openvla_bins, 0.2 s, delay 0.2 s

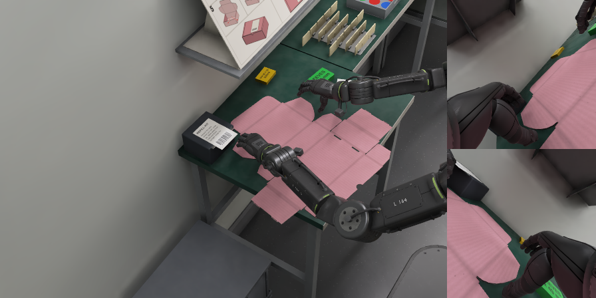R 278 -152 1943, -27 41 87, -76 -65 7, 70, tips 13 -2 104, 18 81 105, 3 81 105, -10 81 102, -23 80 90. L 90 5 1831, -16 32 93, 52 83 -20, 52, tips 13 -7 105, 18 -72 105, 3 -72 105, -10 -73 102, -23 -74 91. Base. Camera 2234, -8 -65 -76

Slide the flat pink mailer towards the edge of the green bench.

128 130 130 128 128 128 223 128 128 128 128 128 128 128 128 128 128 128 128 128 128 128 129 130 131 128 128 128 167 128 128 128 128 128 128 128 128 128 128 128 128 128 128 128 128 128 128
